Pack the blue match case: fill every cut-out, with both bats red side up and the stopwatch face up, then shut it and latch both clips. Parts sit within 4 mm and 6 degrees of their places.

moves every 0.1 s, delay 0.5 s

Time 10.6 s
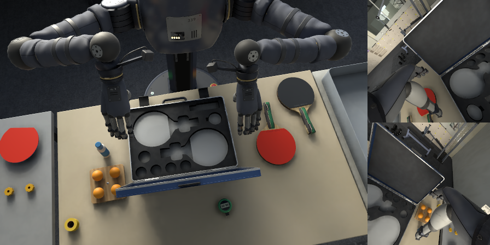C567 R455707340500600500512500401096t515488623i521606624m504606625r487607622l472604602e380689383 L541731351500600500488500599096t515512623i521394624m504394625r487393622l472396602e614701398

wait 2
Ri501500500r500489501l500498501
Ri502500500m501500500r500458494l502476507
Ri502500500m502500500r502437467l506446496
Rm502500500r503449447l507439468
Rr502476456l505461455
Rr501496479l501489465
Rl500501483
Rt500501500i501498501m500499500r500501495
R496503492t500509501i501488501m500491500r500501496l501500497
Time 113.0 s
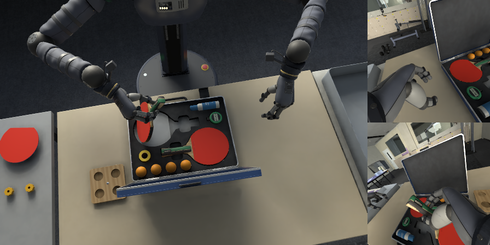C567 R472739362582555515518501402024t514526624i523565625m506564625r490543556l478542551e364734424 L568751368458591494486500599047t515484624i524422626m506423625r490459566l478461559e617722468

R519534504492500523500
R513532503491500521500
R507529502492501518500
R503525501494500515500
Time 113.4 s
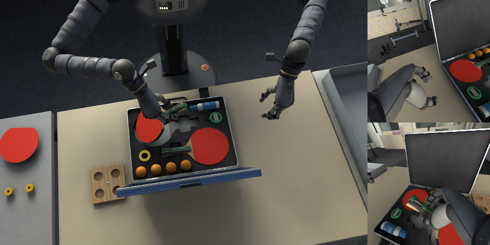C567 R486750364558581510516500401024t515526624i523565625m506564625r490543556l478542551e380736408 L568751368458591494486500599047t515484624i524422626m506423625r490459566l478461559e617722468

R500521501496500513500
R499516502499504510500
R499512502501506508500
R501513500505503508500e515497495
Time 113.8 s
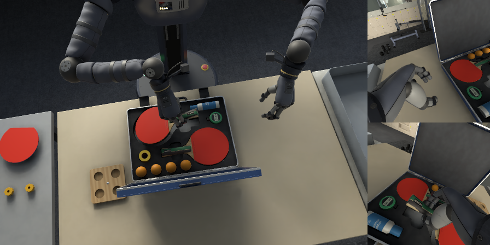C567 R493765365527596500517495402024t515526624i523565625m506564625r490543556l478542551e397737399 L568751368458591494486500599047t515484624i524422626m506423625r490459566l478461559e617722467

R501513498508499508500
R500508499506498505500
R499503500503499502500
hold
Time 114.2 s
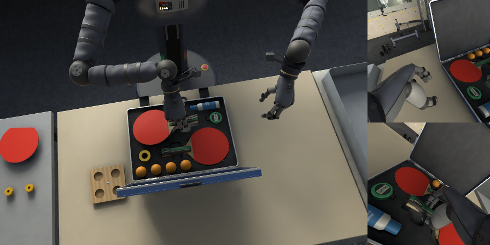C567 R493775365508599493515492402023t515526624i523565625m506565625r490543556l478542551e405739397 L568751368458591494486500599047t515484624i524422626m506423625r490459566l478461559e617722467

hold
Rt502522493i499489497m500489496 L496500487492502495500t500499500i500501500
R499499500t501508498i500496499m500496499 L491500471485505490500t500494500i499503500m500503500r500500499
R499498500t500499500i500501500m500501500 L483498456479507484500t500498500i500502500m500502500r500501500
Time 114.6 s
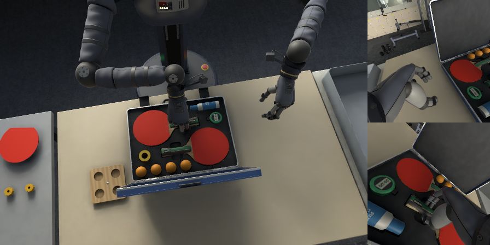C567 R494780365498600501515501401024t515526624i523565625m506565625r490543556l478542551e410738395 L568751368458591494486500599047t515484624i524422626m506423625r490459566l478461559e617722468

R499495500t500498500i499502500m499502500 L477492448477507478500t500494499i500503499m500503499r500500499
R498485500t500498500i499503500m500503500 L467481449481504473500t500501500i500501500m501500500r499500500
R496474501501498501500t500498500 L460469454486500470500e466498437
R484468505502489504500t500499500m500502500r500499504l500499504 L455458461493495470500i500499500
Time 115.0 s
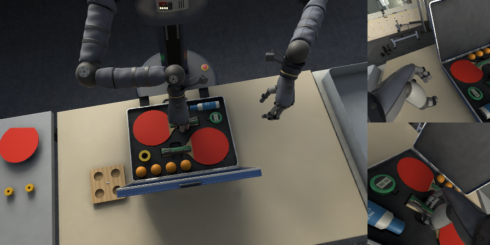C567 R494780365497600502515502401024t515526624i524565625m506565625r490543556l478542551e410738395 L568751366460591491487504599046t515484624i524422626m506423625r490459566l478461559e617722467

R470468508504480507500r500499503l500499503 L454452468498492473500
R457474512507472510500t500501500i501500500r500498507l501498506 L452451472499491481500r501500500
R449481515508466512500r500499504l501499503 L453452473498491492500
R446485517509463513500l500500503 L455454472497491504500
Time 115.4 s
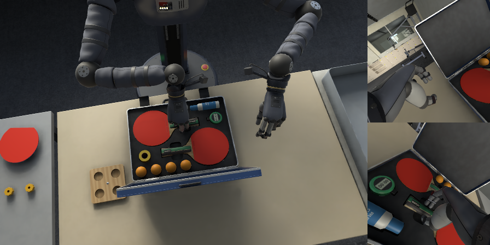C567 R494777365497600502515502401028t515524624i523567625m506567625r490543556l478542551e410737395 L559748345487593467503534594038t515479624i524426625m506426625r490460566l478461559e609729450

R446486517509462514500r500500502l500500502 L457456472495492514500e453475472
R446485517509462514500l501499502 L457458471494493521500
R445486517509463513500r500500502l501499502 L458458471493494524500
R441487516506467507500r500500502 L458460470493494525500
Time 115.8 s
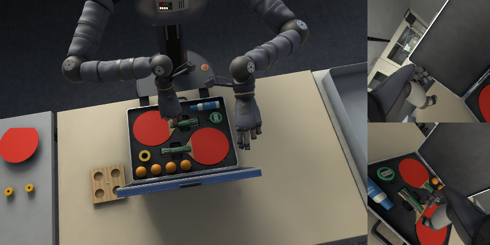C567 R482764368486599505540511409031t515523624i523569625m506569625r490541560l478540555e399728396 L541729330524589462508537593041t515482624i524425625m507425625r490460566l478461559e589720423

R437488514503472499500 L460463469493494524500
R436492511499482485500e439497574 L470473467494495519500
R437496507495493473500e441494595 L481484466496497513500e461478497
R443497504494498471500e455480595 L492494467497498508500e467476500
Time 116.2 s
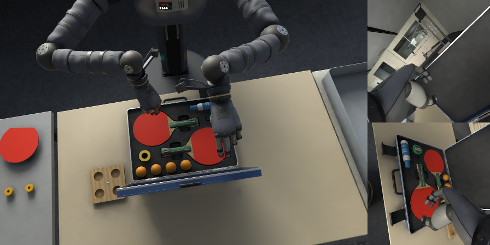C567 R458758375464593503577532445030t515524624i524569625m506569625r490541564l478539558e380720404 L522710317514590460490542590042t515482624i524425625m507425625r490460566l478461559e568709409

R452497502494499476500 L499499470498499504500e467477504
R471498500496500485500 L505503479e475485504
R489500499498501494500
R499501499
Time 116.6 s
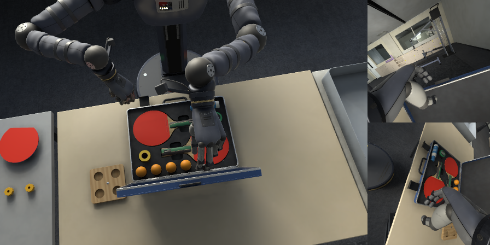C567 R432753381467594491593531480030t515524624i524569625m506569625r490541565l479539559e358716425 L505695304488587452469542585042t515482624i524425625m507425625r490460566l478461559e547701405

hold
hold
hold
Rt501501500i500502500
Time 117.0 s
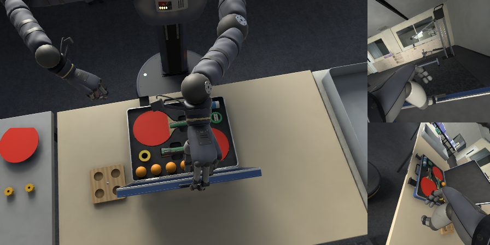C567 R413752382501599483598495481030t515524624i524569625m506569625r490541565l479539559e345706457 L502694292482585451464541584042t515482624i524425625m507425625r490460566l478461559e533692406

Rt519507500i500512501m501508502r500499503
Rt543528490i502541495m501530504r500500521l500500510
Rt550547474i503563480m500560494r496532551l495513534
Rt531560460i502557473m498571476r493585542l486551542
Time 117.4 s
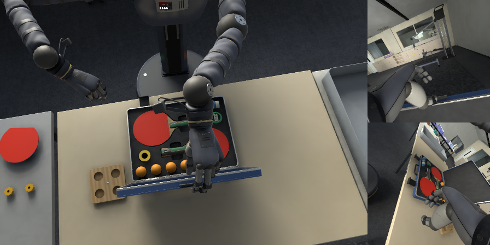C567 R413752382502598483598494481030t515524624i524569625m506569625r490541565l479539559e345706458 L503694291482585450464541584042t515482624i524425625m507425625r490460566l478461559e533692406

Rt498557458i500531480m497547479r493602508l480579518
Rt486537471i500511490l484568493
Rt490514489i500503496m499507493r500520489l494528489
Rt497497503i495488511m500491506r501498501l500507494
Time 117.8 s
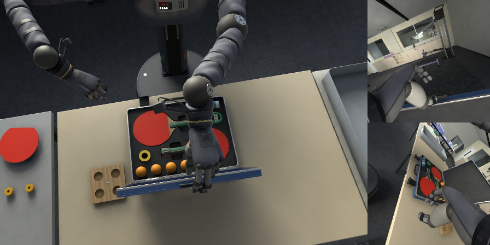C567 R413752382502598483598494481035t535532624i525584626m507580628r490539572l479538561e345706458 L503695291482585450464541584042t515482624i524425625m507425625r490460566l478461559e533692406

Rt497482512i490457526m499450518r502464518l502489507
Rt487468514i492423526m500407499r505421504l508456511
Rt475458506i496424512m502413464r506411470l516427488
Rt470460495i499453500m503448450r505439450l515437462
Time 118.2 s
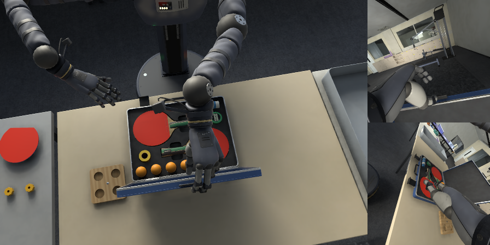C567 R413752382502598483598494481029t562600576i526640601m504647609r482638605l460611596e345706458 L503694291482585450464541584042t515482624i524425625m507425625r490460566l478461559e533692406

Rt479473493m502485467r502479460l514470461
Ri500495499r501497484l505495477
Rt495494498i500497499m500499497r500499494
Rt497497498i501496499r500501496l500500496 L500503501
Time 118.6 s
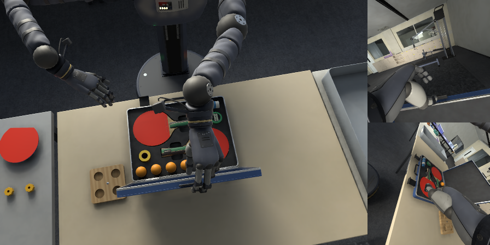C567 R413752382502598483598494481000t553587587i517600626m503596625r485600620l462601600e345706458 L503694291482585450464541584042t515482624i524425625m507425625r490460566l478461559e533692406

Ri501496499r500501497 L500512503e515510499
Rt499499499 L500522505e523515498
L499527507500500501500e523521497
L499525510
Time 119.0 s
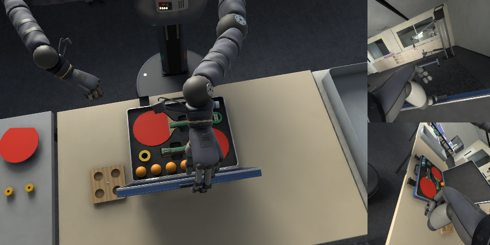C567 R413752382502598483598494481000t524548582i516553626m506544576r490540570l478538563e345706458 L503694291482585450464541584042t515482624i524425625m507425625r490460566l478461559e533692406

L497517515501502500500
L496509521502503499500
L494499527503504498500m499502500
L493493533504506498500
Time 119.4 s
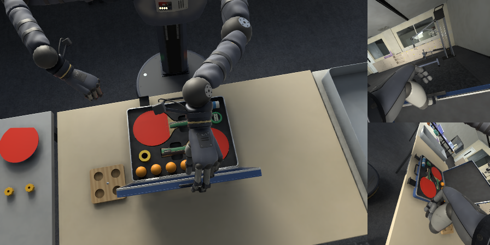C567 R413752382502598483598494481000t522545580i517549625m506544575r490540566l478538560e345706458 L503699292483585450464542584042t515482624i524425625m507425625r490460566l478461559e538696405

L491491541504507497500m499502499
L490494548505507496500
L489499553505507494500m500503499e523499506
L488506556504507494500e522499506
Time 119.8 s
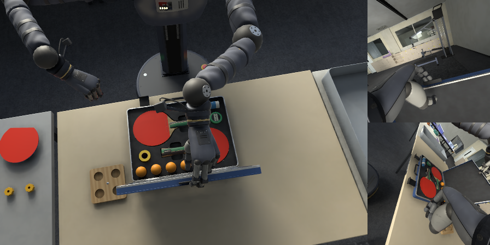C567 R413752382502598483598494481000t521544580i518548625m506544575r490540566l478538559e345706458 L501707298481585451466541585043t515482624i524424625m507423626r490460566l478461559e548703405

L488514556504506495500
L489522554504506497500
L490528552504506498500
L491532550503506498500m501501501
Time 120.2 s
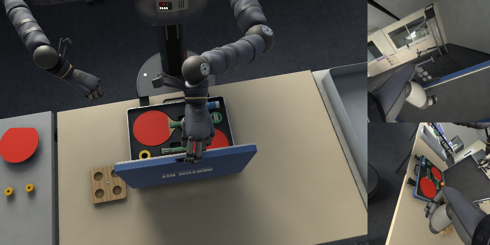C567 R413752382502598483598494481000t521544580i518548625m506544575r490540566l478538559e345706458 L498704315481588457475538589043t515482624i524424625m506423625r490460566l478461559e558705406

L491537547503506498500m500500501e512519506
L491541543502506498500m500499500e510520506
L491545540500506498500m500499500e510524507
L492547537498507498500e510527509
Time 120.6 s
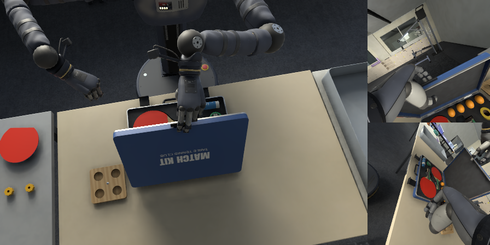C567 R413752382502598483598494481000t521544580i518548625m506544575r490540566l478538559e345706458 L494709339484591463486535593042t515482624i524425625m506425625r490460566l478461559e567708409

L493547533496507497500e507527509
L494546529495505497500e506529509
L495544525494504497500t500499500e503527509
L495539521493504497500e503524509
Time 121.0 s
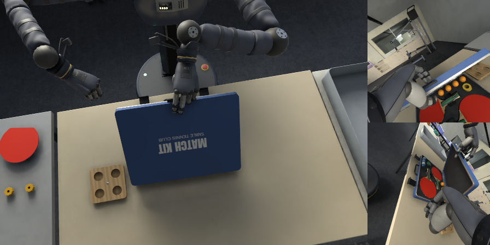C567 R413752382502598483598494481000t521544580i518548625m506544575r490540566l478538559e345706458 L490725360484593467495533594042t515482624i524425625m506426625r490460566l478461559e572716411

L496533518492504497500e501520508
R500500501 L497528516492503498500e500518507
L498524513491502498500t500498500e500517507
L498521510490502498500e499515507
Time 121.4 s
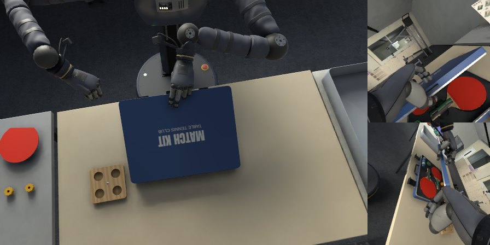C567 R413752382502598483598494481000t521544580i518548625m506544575r490540566l478538559e345706458 L487745374484591463505538592043t515482624i524425625m506425625r490460566l478461559e575728415

L499517506492501499500e499512506
L500514503494500499500e499511505
L500513503495500499500e499509504
L499512503495501499500e499507503
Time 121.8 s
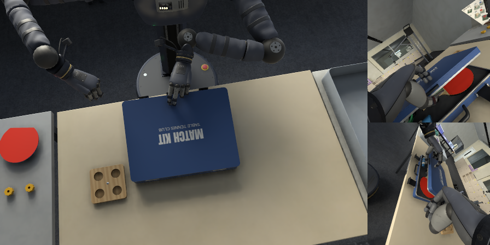C567 R413752382502598483598494481000t521544580i518548625m506544575r490540566l478538559e345706458 L485759382486587453511549587043t515483625i524425625m506425625r490460566l478461559e576737419

L500509502
L500505501498500500500
L500503500t499498499
L500503500
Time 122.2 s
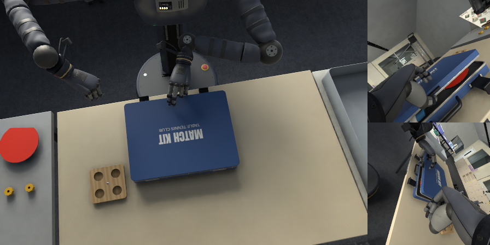C567 R413752382502598483598494481000t521544580i518548625m506544575r490540566l478538559e345706458 L485767385487581443514558580042t515482625i524425625m506425625r490460566l478461559e575743421

L500503500499500500500
L500503500
L500503501
L500502501499500500500t500499500
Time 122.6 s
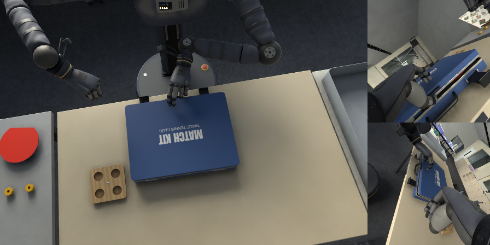C567 R413752382502598483598494481000t521544580i518548625m506544575r490540566l478538559e345706458 L485771385487578439515563577042t515482625i524425625m506425625r490460566l478461559e575746423

L500502500
L500502503
L499499511
L498491516502500499500
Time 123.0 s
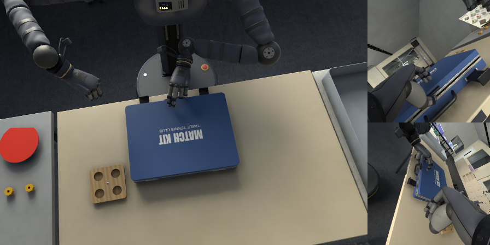C567 R413752382502598483598494481000t521544580i518548625m506544575r490540566l478538559e345706458 L485772385487577438515564576042t515481624i524425625m506425625r490460566l478461559e575747423

L499476510508500498500t500500501e495488490
L502467494513500497500t500501501e499474485
L508473471518500496500t500501500e509467488
L515485452521500496500e516467494
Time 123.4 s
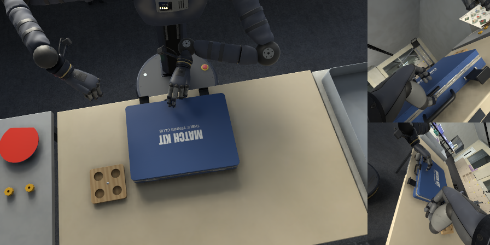C567 R413752382502598483598494481000t521544580i518548625m506544575r490540566l478538559e345706458 L485773386487577437515564575042t515481624i524425625m506425625r490460566l478461559e575748424

L520494441521500496500e516470497
L521498438520500496500e509471495
L521500438520500497500
R502502501500498500500 L519501439519500497500
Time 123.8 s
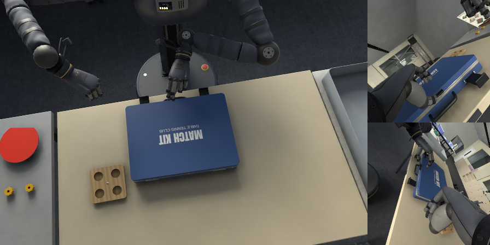C567 R413752382502598483598494481000t521544580i518548625m506544575r490540566l478538559e345706458 L484765389489583445516556581041t515481625i524425625m506425625r490460566l478461559e574743420

R511506506499494501500 L518503443517500497500
R522512512497489502500 L516507452514500497500
R534517518496484503500 L510517471509500498500
R542521523495480504500 L505524488e492505497
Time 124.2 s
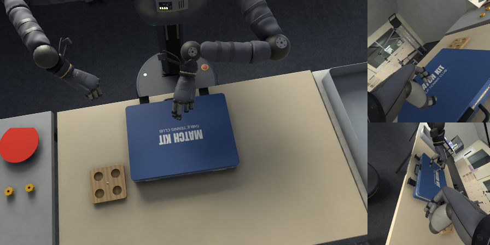C567 R413752382502598483598495481000t521544580i518548625m506544575r490540566l478538559e345706458 L492762367495596473519528594042t515482624i524425625m506425625r490460566l478461559e579730418

R546524526495477505500 L502522497
R547525526495477505500 L501515500
R545524524495479504500 L501512500500500500500
R540523520496482503500 L501511501
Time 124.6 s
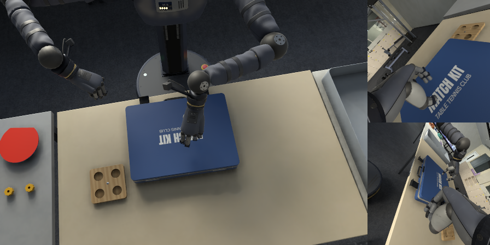C567 R418755384502598481599496489000t521544580i518548625m506544575r490540566l478538559e345707456 L499763344499600498520502598042t515482624i524425625m506425625r490460566l478461559e573723413

R534522513498488502500 L501512501
R526519506499494501500 Li500500501m500499501
R513511501 Lm500498501
Li500499501
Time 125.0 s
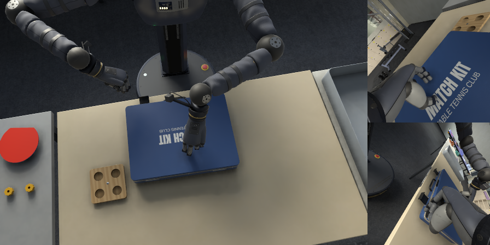C567 R437765394502597474598503521000t521544580i518548625m506544575r490540566l478538559e349717444 L501770341500600501520499598042t515482624i524425625m506425625r490460566l478461559e571725413

hold
Lt501499501
Lm500497501
hold
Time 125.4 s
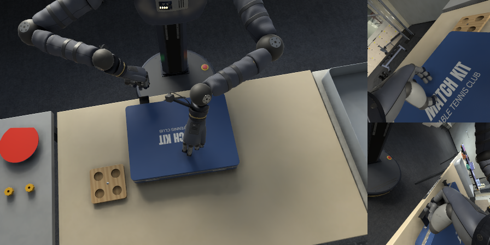C567 R452774401504596471592508539000t521544580i518548625m506544575r490540566l478538559e356729433 L501771341499600500520500598041t515482624i524425625m506426625r490460566l478461559e571726413

R500501497
Li501498500
R501501497
hold
R500500498 Lm500497501
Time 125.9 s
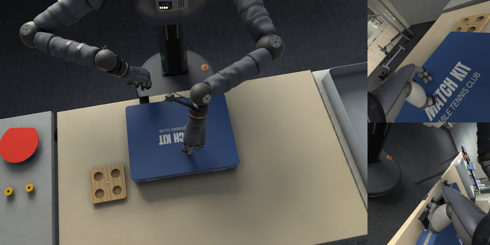C567 R452775401504595471592508539000t521544580i518548625m506544575r490540566l478538559e357729432 L500770341499600500520500598041t515482625i523425626m506425625r490460566l478461559e571726413

hold
R500509498
R500520496
R501525495
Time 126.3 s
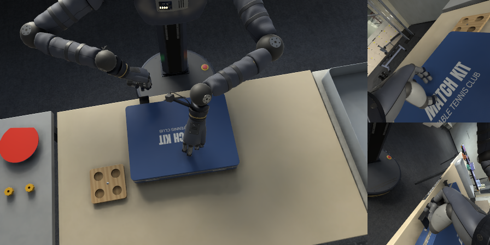C567 R452775400504595471592508539000t521544580i518548625m506544575r490540566l478538559e357729432 L500770341499600501520500598041t515481625i524425625m506425625r490460566l478461559e571726413

R501522496
R501514495
R501506492 Li500499500m501497501
R501497490
R501490488 Lt502501499
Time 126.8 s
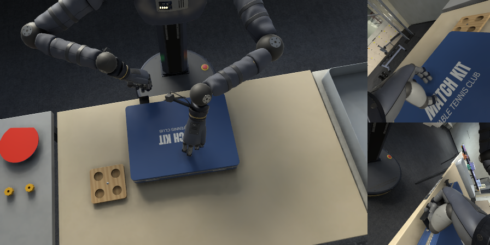C567 R452779400504595471592508539000t521544580i518548625m506544575r490540566l478538559e357731432 L500770341499600501520500598041t515481625i524425625m506425625r490460566l478461559e571726413

R502485486
R503482482
R503483477 Lt501501500
R503487473i499501500 Lt500499500m500500501
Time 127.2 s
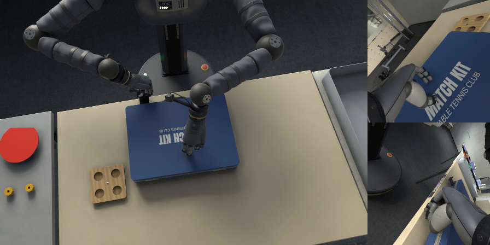C567 R453785398505596471592508539000t521544580i518548625m506544575r490540566l478538559e358733432 L500770341499600501520500598041t515481625i524425625m506425625r490460566l478461559e571726413

R504492479i499501500 Lt499494500i500503500m500503500r500500499l501500499
R502493486 Lt500488499i499504500m500504499r500500497l501500497
R501496490 Lt500486498i499505499m500504499
R502497488i499502501 Lt500490499r500500497l501500497
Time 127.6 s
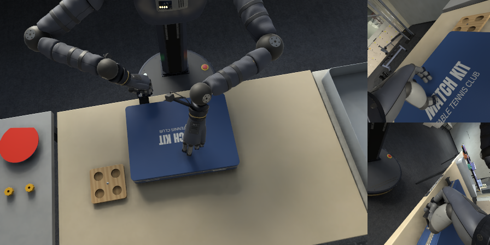C567 R453779396504596472591507540000t521544580i518547624m506544575r490540566l478538559e359733429 L501771341500600500520500598043t516482624i524423625m507423625r490460566l478461559e571726413

R502497487i499503501 Lt499499500i500504500m500501500r500500497l501499497
Ri499502501 Lt499511502i501500501m500496501r500500502l500500502
Ri499502501 Lt499513502i501499501r500500502l500500502
Lt499514502r500501503l500501503
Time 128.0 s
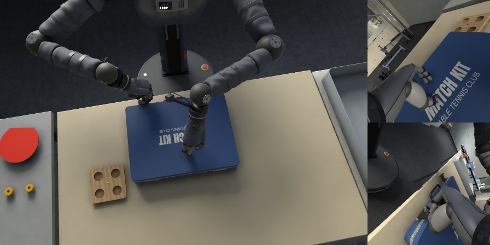C567 R454775388504596471592508539000t521544580i517547624m506544575r490540566l478538559e362733425 L500771341499600500520500598040t516480624i524425625m506426625r490460565l479461558e571726413

Lt499513502r499500502l500500502
Lt499513501m500499501
R501495500i499503501 Lt499513501
R500493511 Lr500500501l500500501
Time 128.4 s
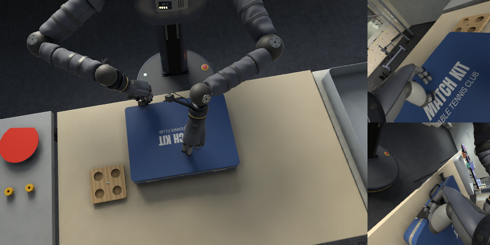C567 R454775386504596472591508540000t521544580i517547624m506544575r490540566l478538559e363733424 L500771341499600499520501598031t516472623i523425625m506428624r491460562l479461555e571726413

R506492520
R516494524 Li501499501
R532496521i500499500 L502512502m500498501
R547499517i500498499
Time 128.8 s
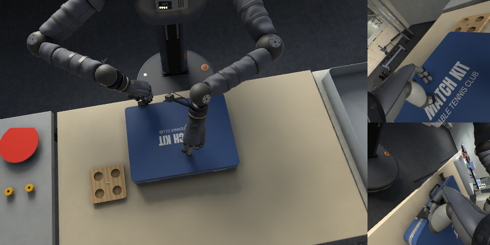C567 R454775386504596472591508540000t521544580i517547624m506544575r490540566l478538559e363733424 L500771341499600500520500598039t515479624i524425625m506425625r490460565l479461559e571726413

R556500516e543518463 Lt499502500
R559499516501500500500 Lt499500500m499498500
R559499515i500499500 Lt499499500
R559500515i500498500 Lt499498500i500499500
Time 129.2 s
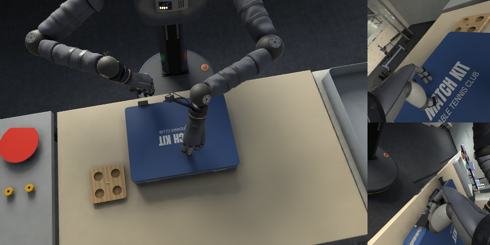C567 R457772393504595470592508539000t521544580i517550625m506544575r490540566l478538559e362732425 L500771341499600500520500598045t515485625i524425625m507426625r490460566l479461560e571726413

R557500515i500499500 Lt499497500
R554501514i500501500 Lt499496500i500499500
R546507510 Lt499495500m501499501
R536514506i500501500 Lt499495500m501500501
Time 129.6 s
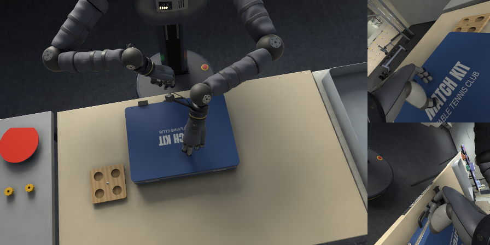C567 R479771401504596471592508539000t521544580i517548624m506544575r490540566l478538559e380740410 L500770341499600500520500598047t515487625i524425626m506425625r490460566l479461560e571726413

R522521501 Lt499494500
R509525497i500502501 Lt499493500
R501525496 Lt498492499m501501501
R499522496
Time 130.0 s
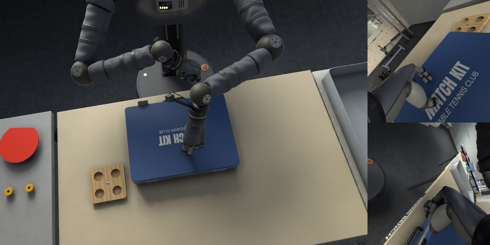C567 R504771408504596471592508539000t521544580i517547624m506544575r490540566l478538559e406745400 L500771341499600500520500598048t515487625i524424626m506424625r490460566l479461560e571726413

R500514495 Lt499492499
R501506491
R502497489 Lm500501501
R502490488
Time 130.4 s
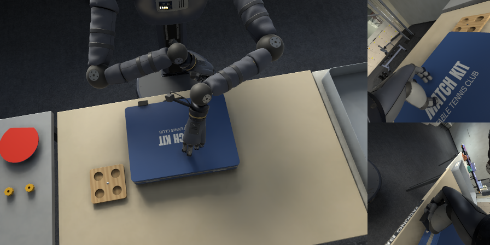C567 R514779409504596471592508539000t521544580i518546624m506544575r490540566l478538559e416750400 L500770341499600500520500598047t515486625i524424626m506423625r490460566l479461560e571726413

R502485488 Lt501497500
R502483483
R503483477 Lt501499500i500501499
R503487473i499501500 Lt502500500m500502500
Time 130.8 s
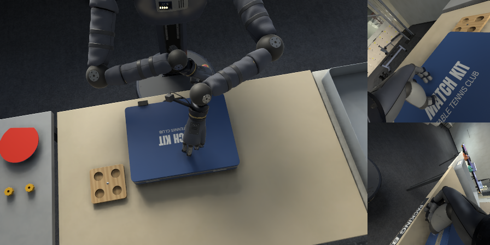C567 R515785407504596471592508539000t521544580i518548625m506544575r490540566l478538559e414752402 L500770341499600500520500598041t514481624i524424626m506424625r490460566l479461560e571726413

R503493478 Lt502501500
R502494486i499501500 Lt502501500
R501496490 Li500500501
R502497488
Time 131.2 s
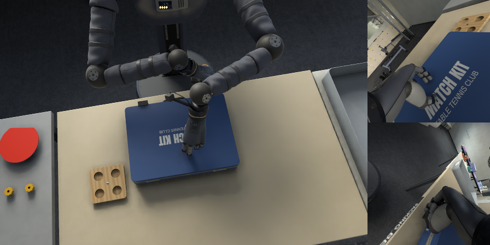C567 R515779405505596472591507540000t521544580i518547624m506544575r490540566l478538559e415749400 L500770341500600499520501598040t514478624i524424626m506423626r490460566l479461560e571726413

R502497487i499503501 Lt503501501
Lt502502501
hold
Lt502504501
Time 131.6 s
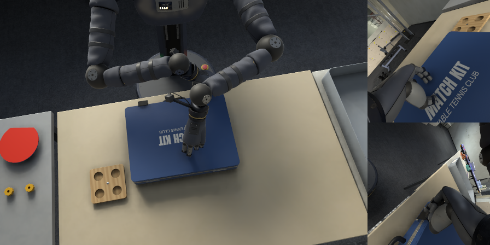C567 R516775397504596472592508539000t521544580i518547624m506544575r490540566l478538559e417745398 L500771341500600500520500598040t514480624i524425625m506425625r490460566l479461560e571726413

Ri499500500
Ri500499500 Lt503505501
R500497497 L501506501t503513501i500493500m500494501
R498494507 L501494501t503515500i500491499m500491500
